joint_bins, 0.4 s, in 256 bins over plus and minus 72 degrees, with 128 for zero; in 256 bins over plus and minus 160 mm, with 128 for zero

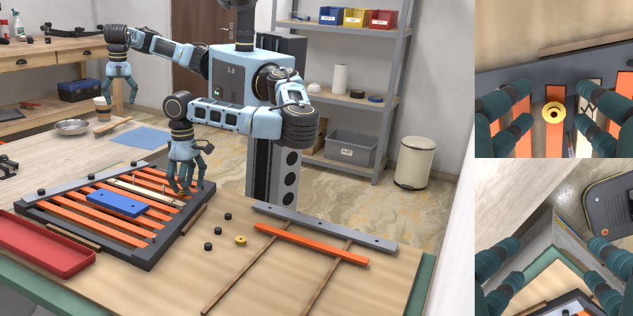R joints 111 64 -93 119 -74 100 75, 400 -240 198, 0 0 -100, -94 34 0, 60, tips 19 -38 131, 19 38 131, -19 37 131, -19 -38 131. L joints 76 63 -77 119 -96 100 81, 403 255 75, -5 10 -99, 90 44 0, 38, tips 18 28 130, 19 -27 131, -19 -28 131, -19 28 131. Torso joints 661. Base. Camera 903 1178 587, -54 -75 -38, -82 57 4

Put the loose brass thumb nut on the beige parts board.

128 128 128 128 128 128 128 137 128 128 128 128 128 128 128 128 128 128 128 128 127 128 127 128 127 127 129 64 128 126 128 128 131 128 128 132 128 128 124 128 128 128 128 128
